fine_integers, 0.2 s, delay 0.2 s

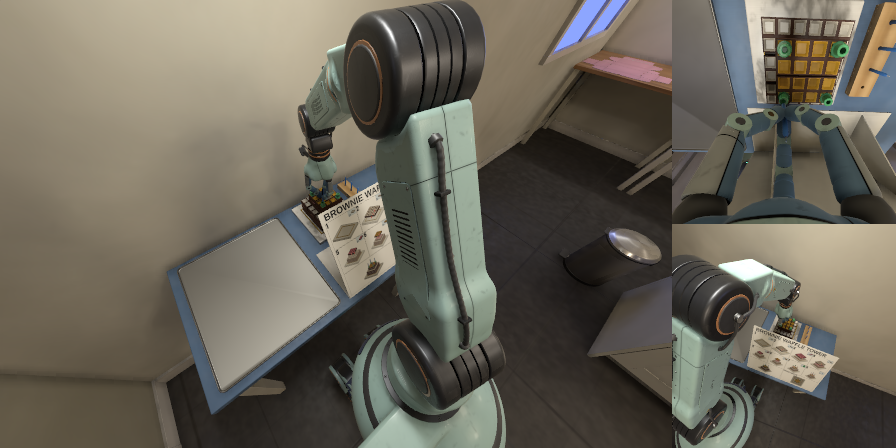R 474 -107 171, 0 0 -100, -47 -88 1, 1, tips 0 -7 146, 7 4 147, -9 5 147. Base. Camera 32 166 700, 48 -36 -80, -60 -80 0
47400,-10713,17108,30451,-7539,-59,130,0,-736,14646,717,446,14686,-876,510,14654,0,0,0

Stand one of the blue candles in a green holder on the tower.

47566,-10732,16537,30455,-7540,-61,0,0,-94,14300,-174,-66,14171,-23,38,14137,-5,3,0
